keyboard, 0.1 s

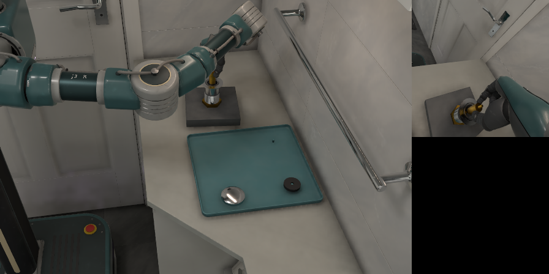R 27 737 1086, 0 100 1, -67 -1 74, 6, tips 15 32 124, 16 62 125, 6 45 63, -10 42 56, -22 41 51. Base. Camera 879, 1 67 74, 100 -1 0

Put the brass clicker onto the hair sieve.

> d1 f2 x6
